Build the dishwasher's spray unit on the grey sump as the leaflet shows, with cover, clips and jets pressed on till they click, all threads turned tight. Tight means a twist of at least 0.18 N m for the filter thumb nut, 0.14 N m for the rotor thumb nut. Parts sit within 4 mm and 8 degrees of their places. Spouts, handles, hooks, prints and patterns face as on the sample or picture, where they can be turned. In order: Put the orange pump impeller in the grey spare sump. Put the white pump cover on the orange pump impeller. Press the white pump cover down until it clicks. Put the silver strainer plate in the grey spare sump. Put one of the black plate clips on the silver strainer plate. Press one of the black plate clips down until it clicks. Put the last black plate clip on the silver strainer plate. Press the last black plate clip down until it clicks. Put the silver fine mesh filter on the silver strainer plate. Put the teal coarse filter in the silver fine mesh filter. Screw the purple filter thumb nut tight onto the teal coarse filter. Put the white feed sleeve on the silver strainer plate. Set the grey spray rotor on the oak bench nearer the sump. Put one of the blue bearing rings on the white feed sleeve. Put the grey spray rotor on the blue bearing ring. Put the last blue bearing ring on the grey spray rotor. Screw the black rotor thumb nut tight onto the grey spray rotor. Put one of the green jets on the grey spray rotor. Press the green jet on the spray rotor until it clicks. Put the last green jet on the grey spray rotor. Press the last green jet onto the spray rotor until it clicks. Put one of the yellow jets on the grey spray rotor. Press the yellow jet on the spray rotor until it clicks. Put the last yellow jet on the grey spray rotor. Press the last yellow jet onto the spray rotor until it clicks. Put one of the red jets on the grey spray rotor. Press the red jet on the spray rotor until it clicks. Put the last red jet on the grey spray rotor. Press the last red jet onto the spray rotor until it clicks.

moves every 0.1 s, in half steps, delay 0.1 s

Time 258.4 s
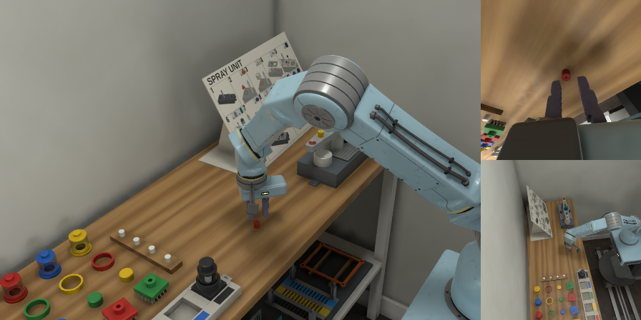C532 R499699494500600500598500522024e532593441

R498524498
R498522500
R500520502
R500520500
hold
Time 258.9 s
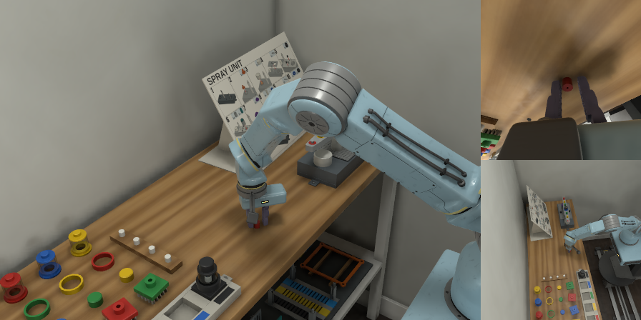C532 R499705494500600500598500522024e530596443

hold
R500502500500500500476
hold
hold
hold
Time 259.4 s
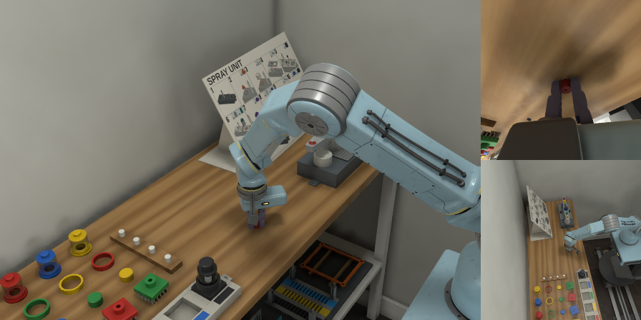C532 R499705494500600500598500522014e529597442

hold
hold
hold
hold
R502480502
R507456507
